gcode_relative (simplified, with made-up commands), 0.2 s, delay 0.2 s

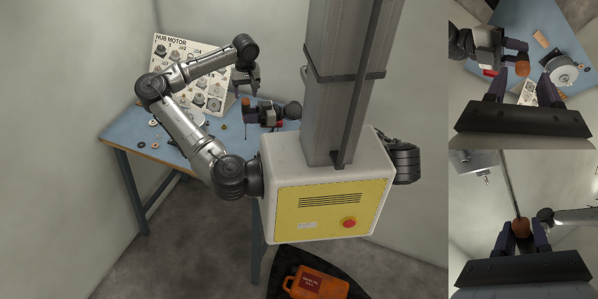R 451 142 1008, -2 100 0, -100 -2 0, 31. L 449 145 1113, 0 0 -100, -2 100 0, 52. Base. Camera -668 272 1922, 72 -3 -69, -8 -100 -4

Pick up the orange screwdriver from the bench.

T1 G91 G1 X0.0 Y0.0 Z0.0 A0.0 B0.0 C0.0 S25.1
T2 G91 G1 X0.5 Y-0.1 Z-23.2
